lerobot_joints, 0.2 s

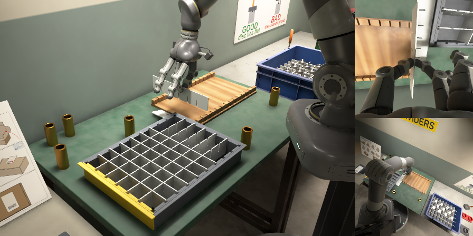R joints 43 25 5 108 -6 55 -111, 484 -296 976, 9 11 -99, 61 78 14, 0, tips 0 -11 175, 30 101 174, 0 9 177, -30 101 173. Torso joints 767. Base. Camera 433 822 1501, 5 -86 -51, -100 -7 2
{"j1.pos": 43.1, "j2.pos": 24.9, "j3.pos": 4.7, "j4.pos": 107.9, "j5.pos": -6.5, "j6.pos": 55.2, "j7.pos": -111.0, "grip.pos": 0, "thumb_x.pos": 0.0, "thumb_y.pos": -10.5, "thumb_z.pos": 175.0, "index_x.pos": 30.3, "index_y.pos": 100.5, "index_z.pos": 174.0, "middle_x.pos": 0.0, "middle_y.pos": 8.6, "middle_z.pos": 177.3, "ring_x.pos": -30.3, "ring_y.pos": 101.1, "ring_z.pos": 173.1, "t1.pos": 767.4, "forward.pos": 0.0, "left.pos": 0.0, "turn_left.pos": 0.0}

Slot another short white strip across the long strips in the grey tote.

{"j1.pos": 41.3, "j2.pos": 20.3, "j3.pos": 5.2, "j4.pos": 111.0, "j5.pos": -7.0, "j6.pos": 56.8, "j7.pos": -109.0, "grip.pos": 0, "thumb_x.pos": 0.0, "thumb_y.pos": 10.2, "thumb_z.pos": 164.0, "index_x.pos": 30.3, "index_y.pos": 97.5, "index_z.pos": 175.0, "middle_x.pos": 0.0, "middle_y.pos": -24.3, "middle_z.pos": 158.4, "ring_x.pos": -30.3, "ring_y.pos": 94.6, "ring_z.pos": 175.7, "t1.pos": 767.3, "forward.pos": 0.1, "left.pos": 0.0, "turn_left.pos": 0.0}
